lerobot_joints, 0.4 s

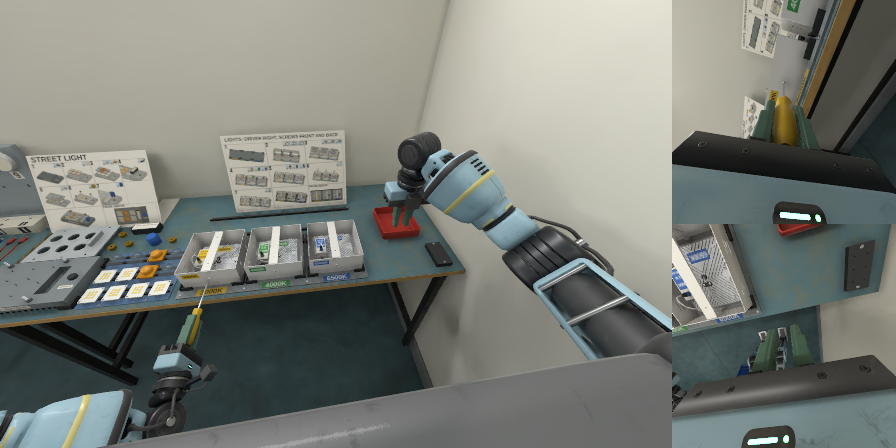R joints 75 30 -49 75 61 -109 33, 557 -259 219, 0 1 -100, 0 -100 -1, 20. L joints 62 52 -123 99 -60 -85 -128, 429 325 44, 100 -1 1, 1 -2 -100, 25. Torso joints 506. Base. Head -8 42. Camera 111 -12 638, 74 -10 -67, -14 -99 0
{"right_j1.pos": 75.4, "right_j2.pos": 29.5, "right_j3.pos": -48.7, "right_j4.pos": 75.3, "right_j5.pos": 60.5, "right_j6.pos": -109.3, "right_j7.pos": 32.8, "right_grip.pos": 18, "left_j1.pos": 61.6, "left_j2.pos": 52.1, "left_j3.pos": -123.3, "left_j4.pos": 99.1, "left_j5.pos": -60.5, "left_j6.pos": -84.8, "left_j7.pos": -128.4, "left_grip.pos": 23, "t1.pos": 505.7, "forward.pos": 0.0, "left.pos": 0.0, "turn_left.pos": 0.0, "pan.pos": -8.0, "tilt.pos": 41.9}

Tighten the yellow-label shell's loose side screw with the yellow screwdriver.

{"right_j1.pos": 75.4, "right_j2.pos": 29.6, "right_j3.pos": -48.6, "right_j4.pos": 75.6, "right_j5.pos": 60.6, "right_j6.pos": -109.5, "right_j7.pos": 33.0, "right_grip.pos": 18, "left_j1.pos": 64.3, "left_j2.pos": 51.5, "left_j3.pos": -127.6, "left_j4.pos": 100.1, "left_j5.pos": -59.3, "left_j6.pos": -87.1, "left_j7.pos": -157.0, "left_grip.pos": 0, "t1.pos": 505.1, "forward.pos": 0.2, "left.pos": 0.0, "turn_left.pos": 0.0, "pan.pos": -8.1, "tilt.pos": 41.8}
